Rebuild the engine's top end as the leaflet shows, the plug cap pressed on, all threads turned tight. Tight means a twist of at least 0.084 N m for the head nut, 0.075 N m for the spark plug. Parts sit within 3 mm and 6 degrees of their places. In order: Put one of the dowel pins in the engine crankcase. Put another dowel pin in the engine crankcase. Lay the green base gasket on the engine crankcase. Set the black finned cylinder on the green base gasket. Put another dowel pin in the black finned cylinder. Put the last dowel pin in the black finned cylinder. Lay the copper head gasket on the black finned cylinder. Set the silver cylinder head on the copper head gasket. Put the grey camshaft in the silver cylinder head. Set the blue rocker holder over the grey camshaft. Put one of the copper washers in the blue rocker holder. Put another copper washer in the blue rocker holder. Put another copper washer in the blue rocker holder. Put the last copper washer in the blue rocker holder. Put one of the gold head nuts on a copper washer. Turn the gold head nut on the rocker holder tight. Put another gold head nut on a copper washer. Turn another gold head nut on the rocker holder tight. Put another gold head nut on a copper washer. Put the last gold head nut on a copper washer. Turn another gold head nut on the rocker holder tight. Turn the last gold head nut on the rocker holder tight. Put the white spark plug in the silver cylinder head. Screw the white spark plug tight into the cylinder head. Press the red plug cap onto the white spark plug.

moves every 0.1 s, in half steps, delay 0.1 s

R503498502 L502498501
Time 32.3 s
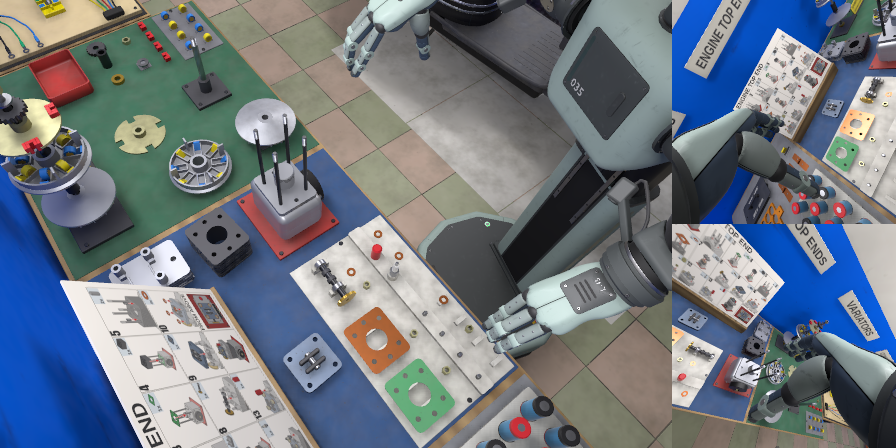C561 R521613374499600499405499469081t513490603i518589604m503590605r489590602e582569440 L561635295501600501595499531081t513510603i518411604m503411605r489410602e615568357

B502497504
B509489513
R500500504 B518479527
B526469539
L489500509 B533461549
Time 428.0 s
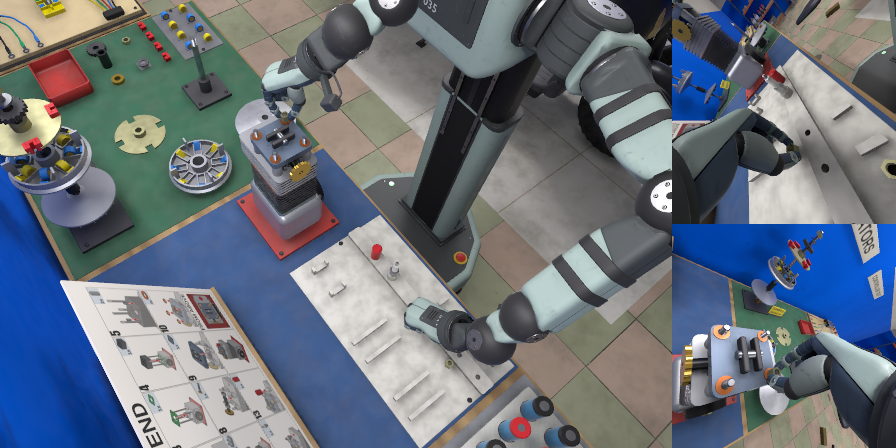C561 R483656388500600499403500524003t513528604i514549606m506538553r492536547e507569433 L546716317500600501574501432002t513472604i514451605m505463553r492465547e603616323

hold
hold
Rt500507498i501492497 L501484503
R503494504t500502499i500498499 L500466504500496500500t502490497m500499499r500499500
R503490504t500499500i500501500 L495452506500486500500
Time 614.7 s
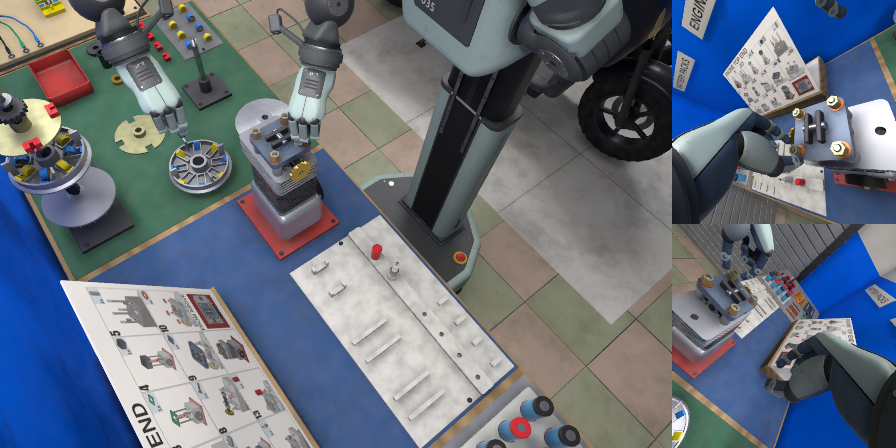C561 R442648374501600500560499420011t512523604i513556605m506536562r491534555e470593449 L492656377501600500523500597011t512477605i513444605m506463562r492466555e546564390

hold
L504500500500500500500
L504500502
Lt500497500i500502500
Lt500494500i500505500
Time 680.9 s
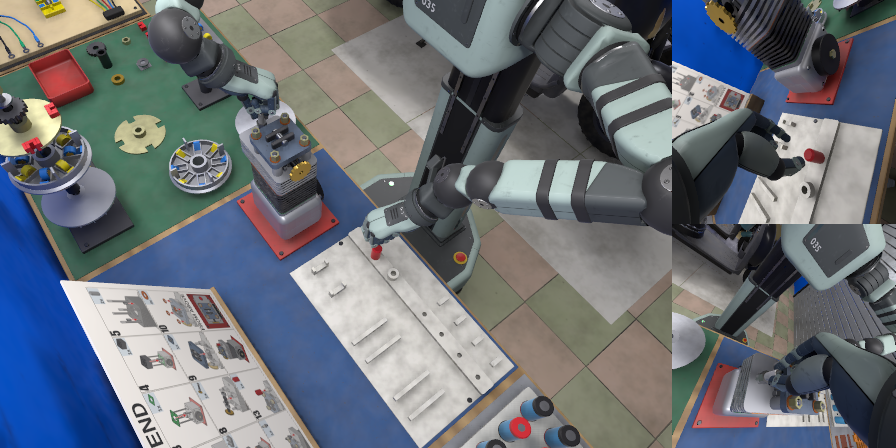C561 R472658391500600500600500507000t510530605i513549606m505537562r492533555e478585444 L528700354500600501599500512016t513480604i513441606m505463563r492466555e601611323

R503500504500606500500t505508497
R502498505500606500500t504507498i500497499
R502498505499606502500t503508498i500495499m500500499r500500499
R503498504499604502500t503511497i501491497m500500497r500500498 L501498503
R503498504500604500500t503513496i502488495r500500497e520464544
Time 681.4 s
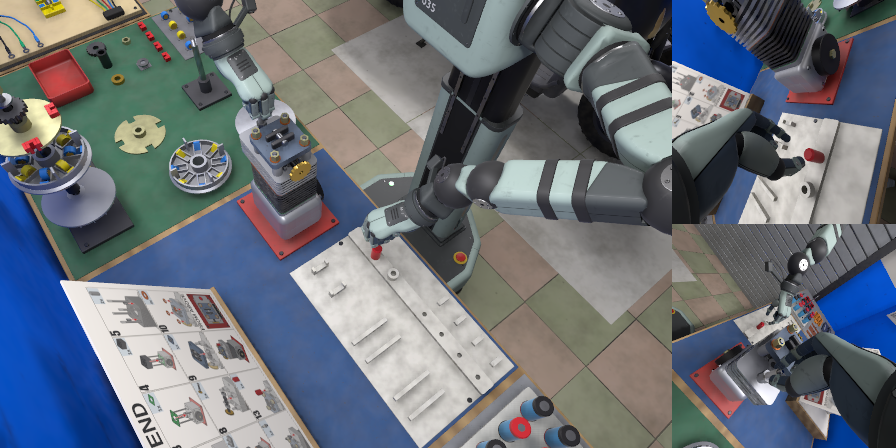C561 R472659391500600500561500421000t510531604i513550606m505537562r492534555e478572461 L528700354500600501599500513016t513480604i513441606m505463563r492466555e602611323

R503498504500606500500t504512496m500500497
R500498504500606500500i502489496m500500497r500500498
R500498504502606501500r500500498
R500498504502606501500
R500498504501606503500t504510497m500500497r500500498
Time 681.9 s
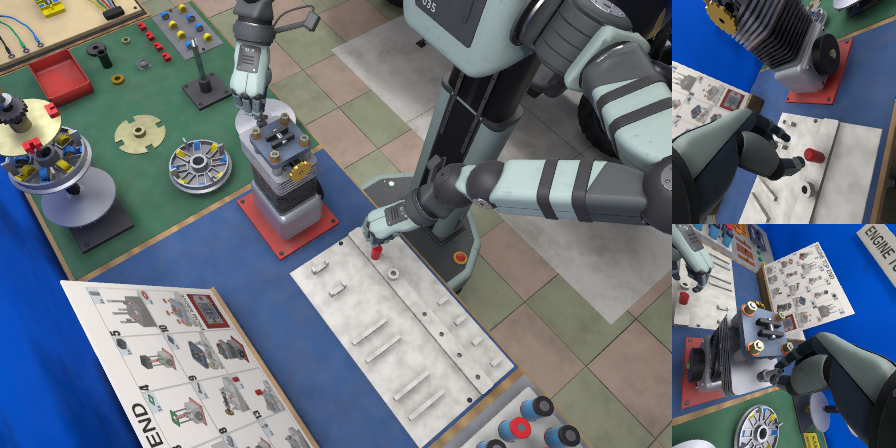C561 R473659391501600500469500405000t510532604i514550605m505537557r492534551e488562466 L528700354500600501599500513016t513480604i513441606m505463563r492466555e601611323

R500498504501606503500
R500498504501606503500t503510497r500501498
R499498506501606503500m500500498r500501498e557518421
R499498506499606502500e515536431
R499498506499606502500e497548433
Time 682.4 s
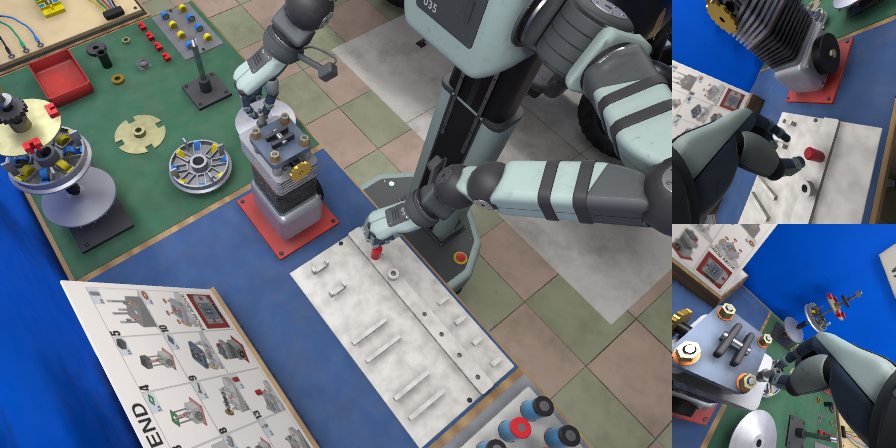C561 R473658391500600500404500472000t511531604i514550605m505537554r492534548e508559446 L528700354500600501599500513016t513480604i513441606m505463563r492466555e601611323

R499498506500606500500t502511496m500501499r500501499e489560431
R500496504502604501500e475576431
R502498505502582501500e474570446
R503498506500540500500
R503496508499510502500
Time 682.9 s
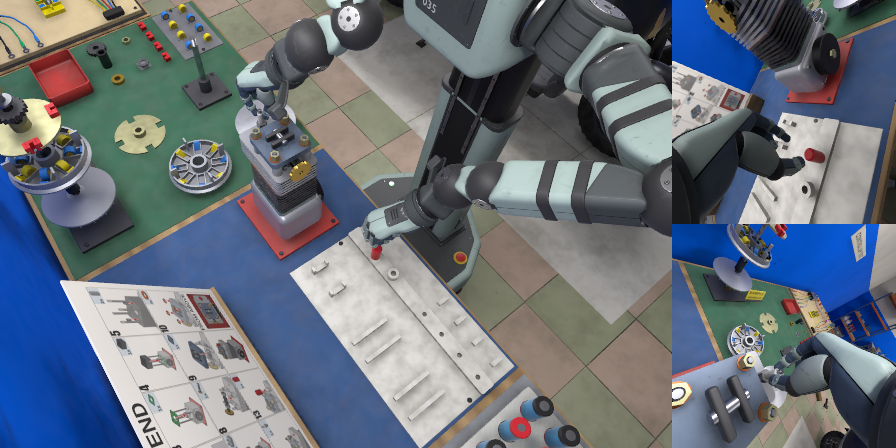C561 R472659391501600499416501554000t510531604i514549605m505538553r492535547e504575430 L528700354500600501599500512016t513480604i513441606m505463563r492466555e601611323

hold
hold
R502498505t500506498i500494498
Rt499500500i500499500
Ri500501500
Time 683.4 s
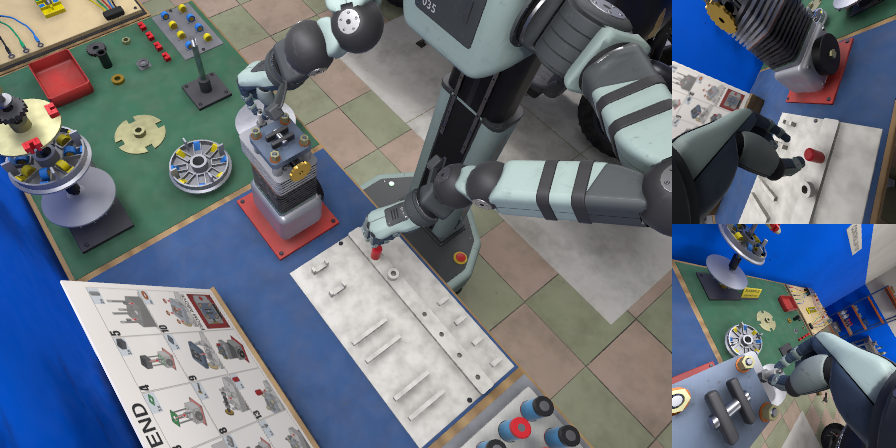C561 R473659391500600499417500555001t511530604i514549605m505538553r492536547e504576429 L528700354500600501599500513016t513480604i513441606m505463563r492466555e601611323

Rt500499500
Ri500501500
Rt500499500
Rt500495500i500505500
Rt501494500m500501503r500499504
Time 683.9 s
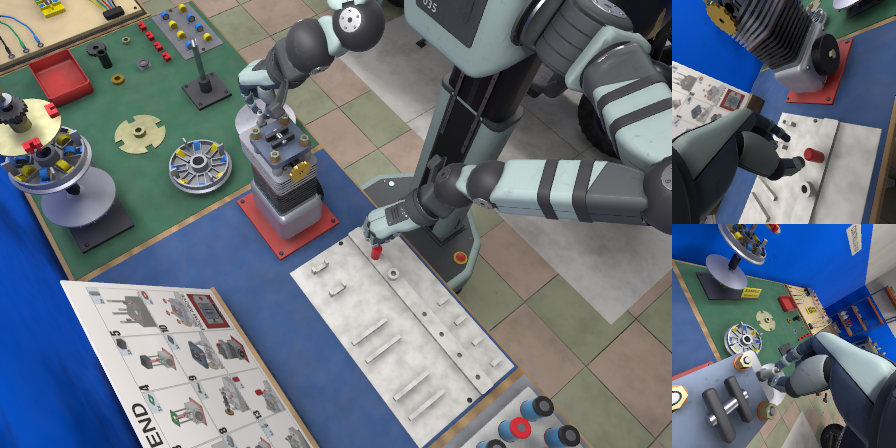C561 R473658391500600499417500555004t511529605i514551606m505538553r492535547e504575429 L528700354500600501599500513016t513480604i513441606m505463563r492466555e601611323

Ri499503500m500499506r500498505
Rt501498500m500498507r500498505
Rm500499505r500500504
Rt501500500m500499503r500500503
Rm500500502
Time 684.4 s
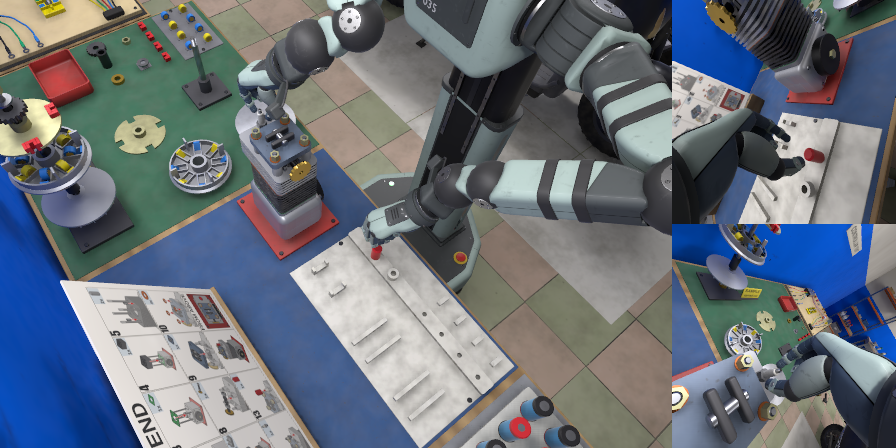C561 R473658391500600499416500555010t512523605i513555606m505537560r492534554e504576429 L528700354500600501599500513016t513480604i513441606m505463563r492466555e601611323

Rm500500502
R498498504500476500500r500500501e503484511
R498498504500434500500
R501498507500404500500
R503500508498394499500
R502500505499394497500
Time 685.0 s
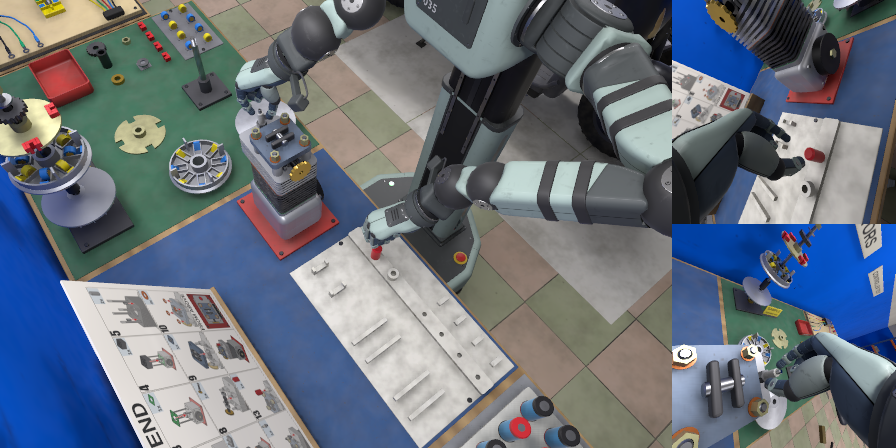C561 R472658391500600500401500516010t513523605i513555606m505536562r492534556e502568437 L528700354500600501599500513016t513480604i513441606m505463563r492466555e601611323

R501500503500394500500
R500498500500394500500
R500498500498396499500
R501498503498396499500
R500500504498394499500
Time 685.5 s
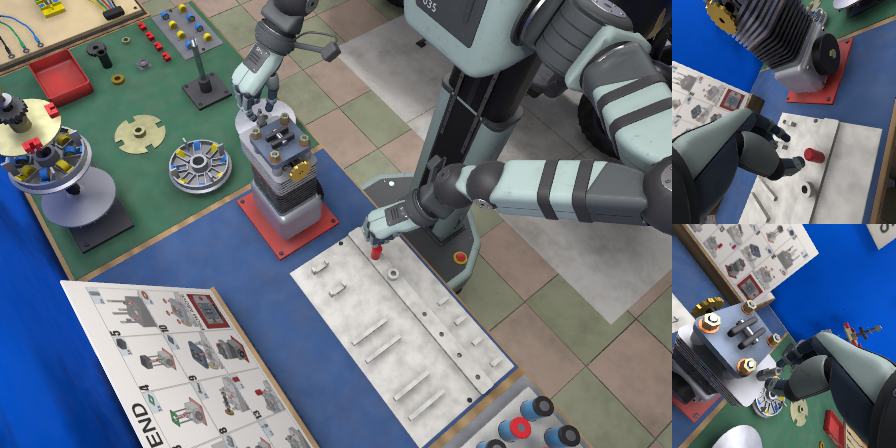C561 R473658391500600500432500427010t513523605i513555606m505536562r492534556e486564461 L528700354500600501599500513016t513480604i513441606m505463563r492466555e601611323

R501500503500392500500
R500498500500392500500
R502498501498392499500
R502498501498392499500
R502498501497392501500
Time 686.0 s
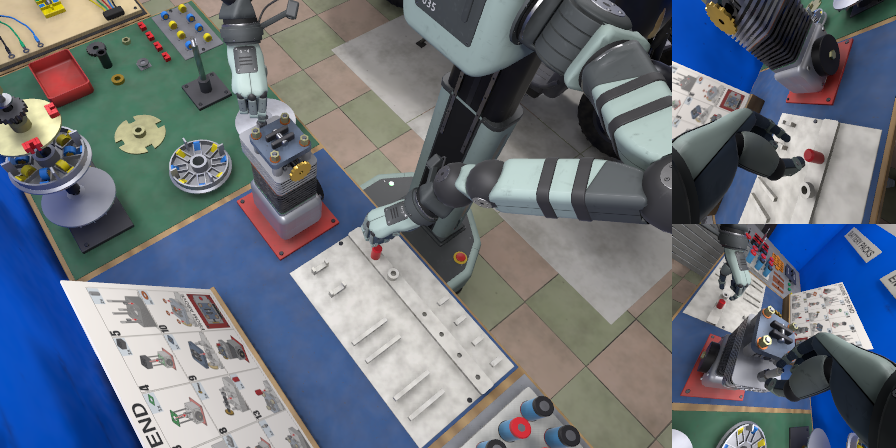C561 R473658391500600500524500403010t513523605i513555606m505536562r492534556e473574475 L528700354500600501599500513016t513480604i513441606m505463563r492466555e601611323

R502500501499392502500
R503500504500392500500
R503498504500392500500
R503498504500392500500
R503498504500394500500
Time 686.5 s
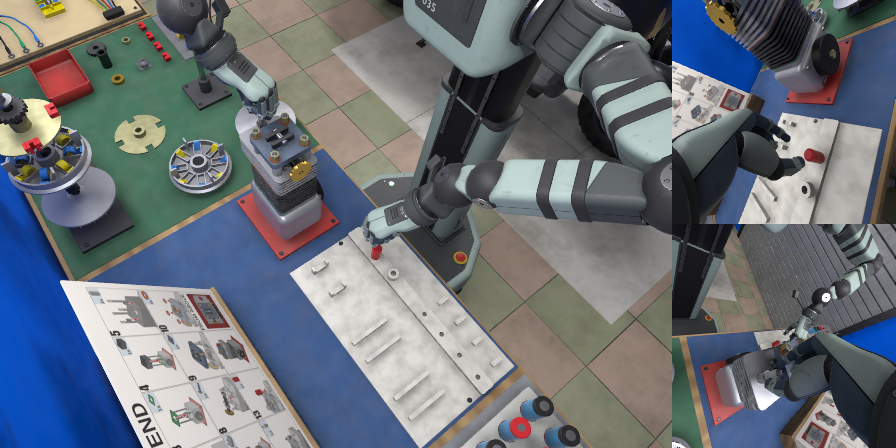C561 R472658391499600499595500468010t513523605i513555606m505536562r492534556e474580457 L528700354500600501599500513016t513480604i513441606m505463563r492466555e601611323

R503498504500394500500
R503498504500394500500
R503500504502394501500
R502500505502394501500
R502498505500412500500
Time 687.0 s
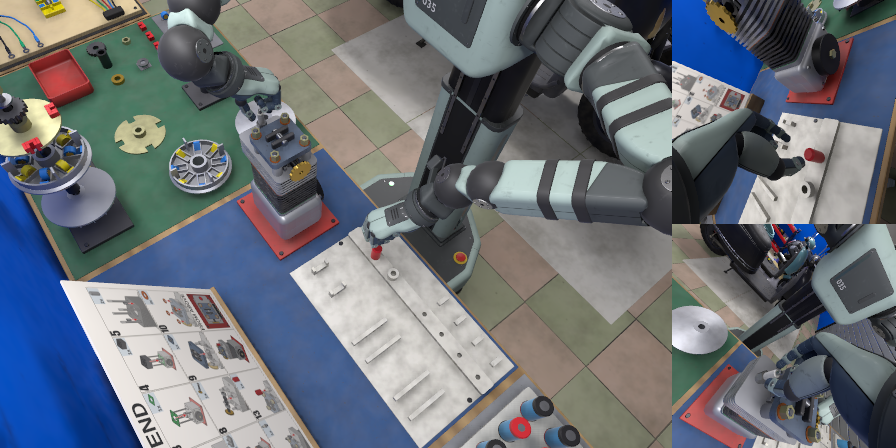C561 R472658391500600499578501562010t513523605i513555606m505536562r492534556e485586435 L528700354500600501599500513016t513480604i513441606m505463563r492466555e601611323

R500498504500454500500
hold
hold
hold
hold
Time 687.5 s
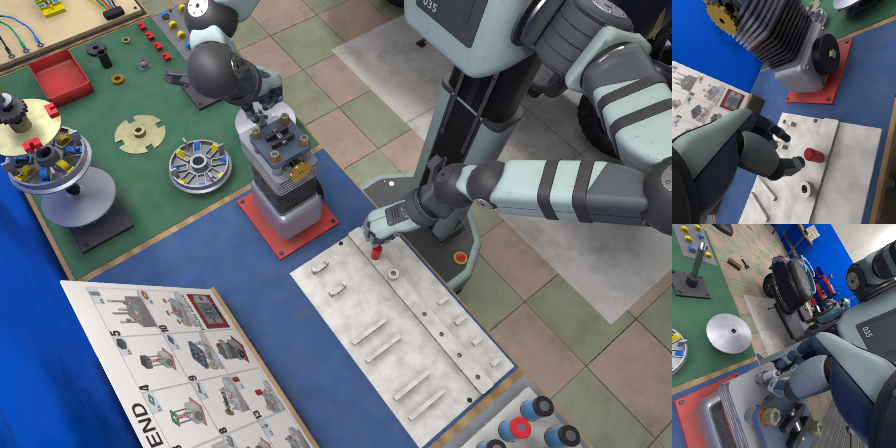C561 R472659391500600500547501588010t513523605i513555606m505536562r492534556e492586428 L528700354500600501599500512016t513480604i513441606m505463563r492466555e601611323

hold
hold
hold
R502500505
hold
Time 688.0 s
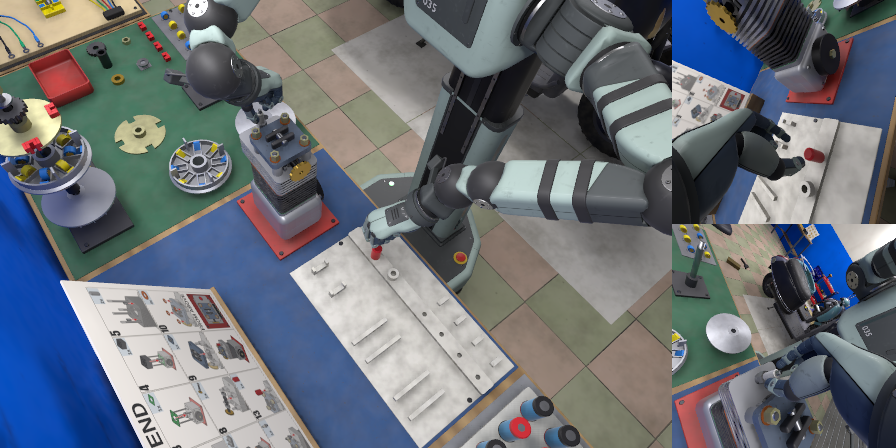C561 R473659391500600500547501588010t513523605i513555606m505536562r492534556e492586428 L528700354500600501599500513016t513480604i513441606m505463563r492466555e601611323

R503498504
hold
hold
Rt500502500i500498500
Rt500505500i500494500
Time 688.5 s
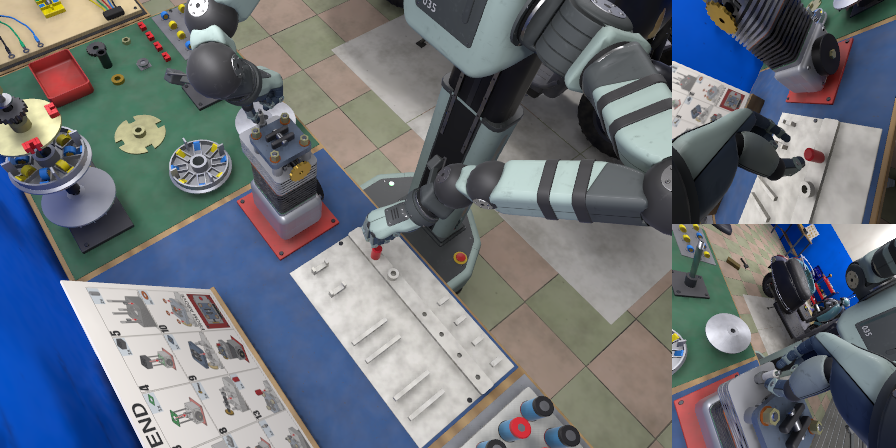C561 R473658391500600500548501588010t513524605i513555606m505536562r492534556e493586428 L528700354500600501599500513016t513480604i513441606m505463563r492466555e601611323

R498500504t500505500
Rt500505500i501494500
Rt500502499i500497499
Rt501505498i501494498m500500499r500500499
Rt501509496i501491496m500500497r500500497
Rt502511496i502490496
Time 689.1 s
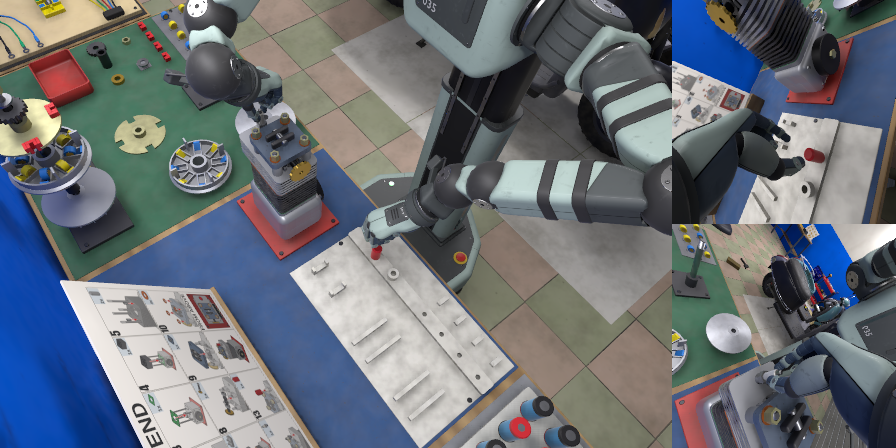C561 R472659391500600500548501588001t512528604i513548605m505537561r492534554e492586428 L528700354500600501599500513016t513480604i513441606m505463563r492466555e601611323

Rt501511497m500500497
Rm500500497r500500498
Rr500500498
Rm500500497r500500498
R500498504500502500500
R500498504500510500500m500500498r500500498
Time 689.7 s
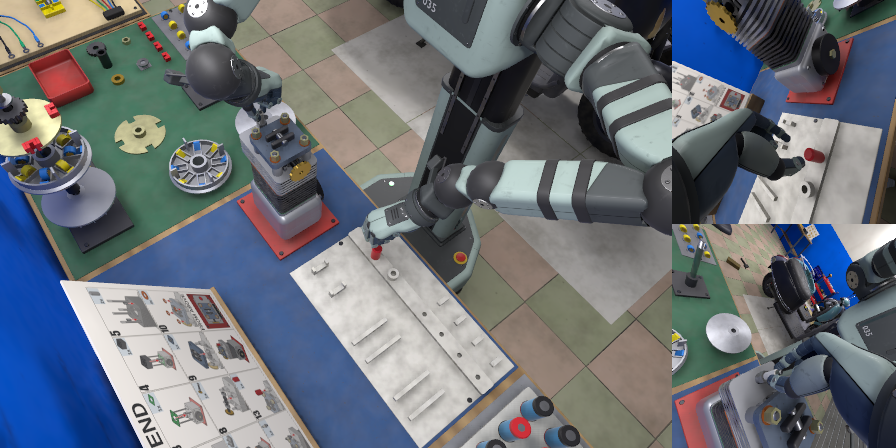C561 R472659391500600500548501588001t512529604i514547605m506537556r492534551e492586428 L528700354500600501599500513016t513480604i513441606m505463563r492466555e601611323

R502498505500524500500m500500498
R502498505498556499500
R500498504498586499500t502510497m500501498r500501498
R502498505500602500500
R502498505500604500500
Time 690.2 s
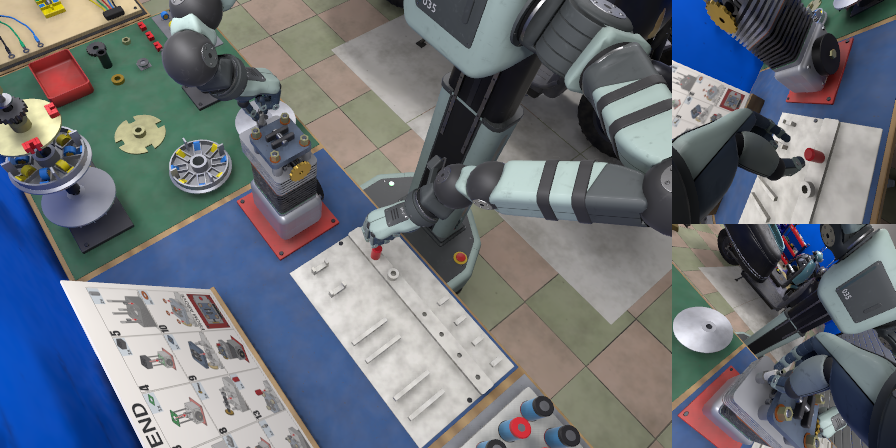C561 R472659391500600499584500555001t511529604i514548605m506537553r492534548e485586435 L528700354500600501599500512016t513480604i513441606m505463563r492466555e601611323

R503498504500604500500
R503498504500604500500t505510497r500501499
R503498504500604500500
R501498503500604500500
R500498504500604500500e483482586
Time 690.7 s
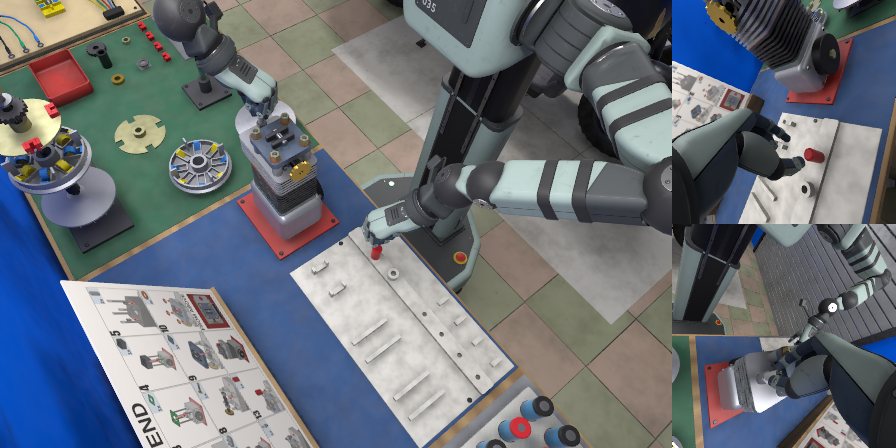C561 R473659391500600500592500461001t511529604i514547605m506538553r492536547e474580456 L528700354500600501599500513016t513480604i513441606m505463563r492466555e602611323

R502498505499606502500
R502498505499606502500
R501498503500604500500
R501500503500604500500
R500500504500604500500
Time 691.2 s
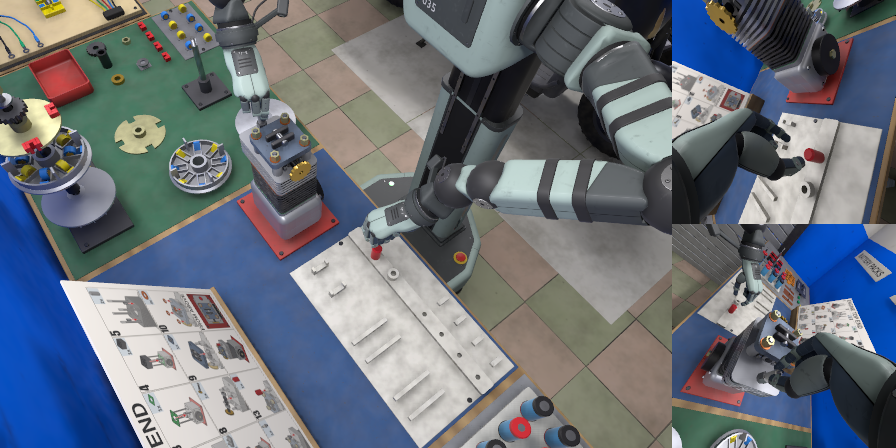C561 R473659391501600500519500402000t512530604i514548605m506538553r492536547e474574474 L528700354500600501599500513016t513480604i513441606m505463563r492466555e602611323

R502500505502606501500
R502500505502606501500e555462434
R500498504501604503500t504508497r500501500
R500498504501604503500
R502500505502606501500
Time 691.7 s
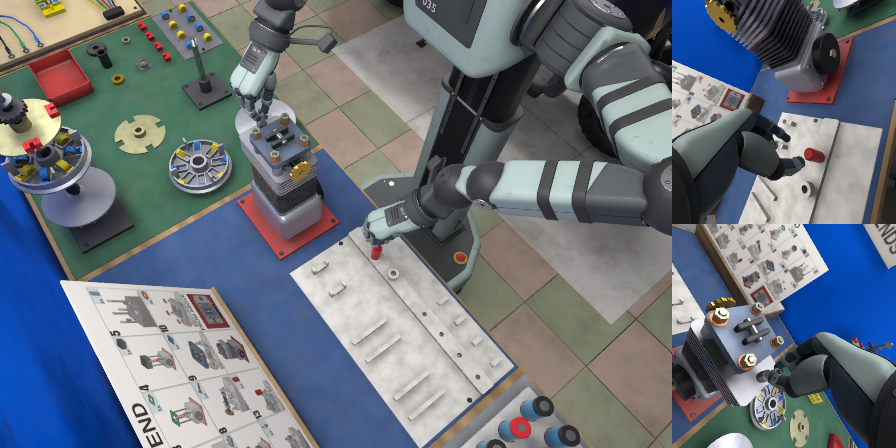C561 R472659391501600499430500429000t513531604i514549605m506538553r492536547e486564463 L528700354500600501599500513016t513480604i513441606m505463563r492466555e601611323

R502498505502606501500
R500498504502606501500
R500498504502606501500
R502498505501606503500t500505499i500492498e530552421
R502498505499600502500t500502500i500496499r500499501e503566429
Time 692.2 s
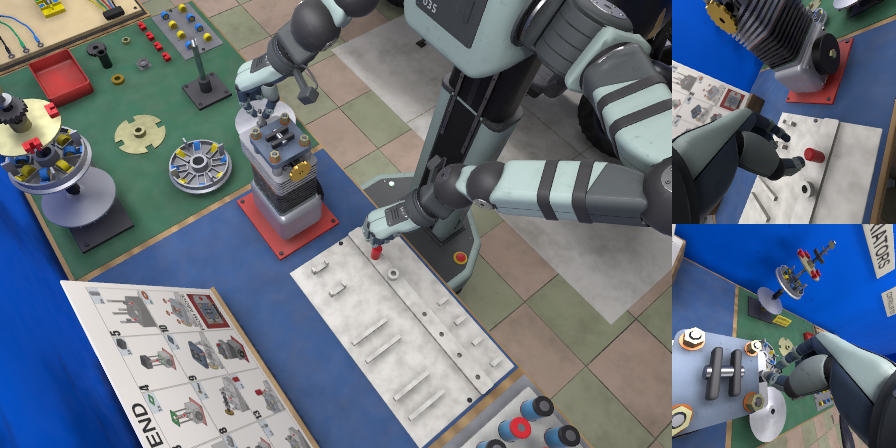C561 R472659391500600500402500519001t515530604i514548605m506538553r492537547e504566438 L528700354500600501599500513016t513480604i513441606m505463563r492466555e601611323

R502498505500566500500m500500502r500499502
R503498506500526500500e495526479
R503498506t500504499m500499502
Ri500495498r500500501
hold
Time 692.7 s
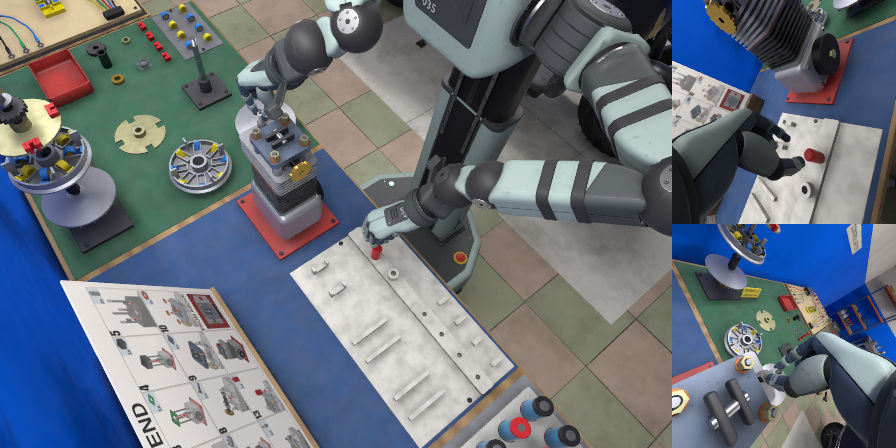C561 R472659391500600499417500556002t514529605i514549605m506537555r492536549e503576429 L528700354500600501599500512016t513480604i513441606m505463563r492466555e601611323

Rt500501500i500498500
Rt500499500i501500500m500501499r500500499
Ri501501500
Rt500499500i500501500
Rt500498500
Rt500497500i499503500
Rt500496500i500504500
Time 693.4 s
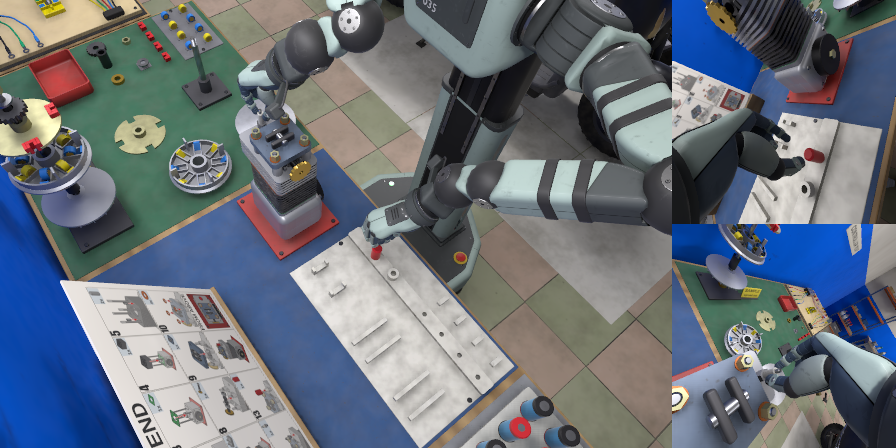C561 R473659391500600499417500555005t515527605i514551606m506538554r492536548e503576429 L528700354500600501599500513016t513480604i513441606m505463563r492466555e601611323

Ri500504500m500500501r500500501
Rt499498500m500500502r500499504
Ri499501500m500498504r500498505
Rm500499503r500499505
Rt499500500
